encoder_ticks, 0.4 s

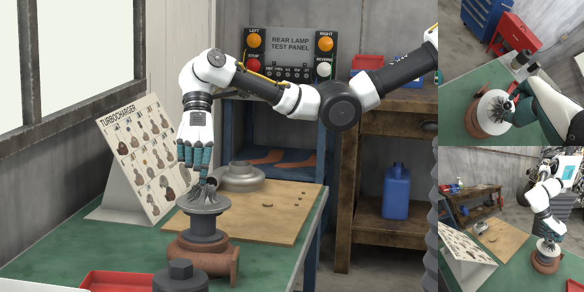R joints 52 19 61 49 -101 -66, 595 -297 208, 0 0 -100, 39 92 0, 15, tips 15 26 125, 15 68 126, 7 43 74, -10 40 66, -22 39 60. Torso joints 442. Base. Camera 1161 1075 655, -39 -89 -25, -92 40 2
2638,2262,2741,2608,897,1300,15,15,26,125,15,68,126,7,43,74,-10,40,66,-22,39,60,442,0,0,2048

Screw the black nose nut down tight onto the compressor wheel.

2641,2263,2734,2609,894,1294,15,15,26,125,15,68,125,7,43,74,-10,40,66,-21,39,59,442,0,0,2048
